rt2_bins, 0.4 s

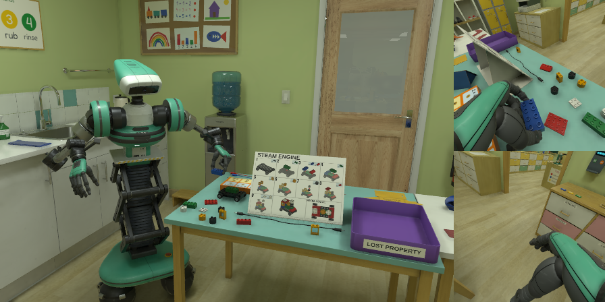R 461 -303 153, 18 38 -91, 90 -43 0, 96, tips 15 -12 123, 21 106 124, 4 106 125, -13 107 122, -28 104 102. L 460 298 152, 18 -39 -90, -91 -42 0, 37, tips 13 -12 124, 14 -84 125, 6 -45 63, -10 -43 56, -22 -42 51. Base. Camera 1974 -437 655, -86 45 -23, 46 89 1

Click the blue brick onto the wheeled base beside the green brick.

0 128 128 128 128 128 128 0 128 128 128 128 128 128 128 128 128 128 128 128 128 128 128 128 128 128 128 128 128 197 128 128 128 128 128 128 128 128 128 128 128 128 128 128 128 163 75 146
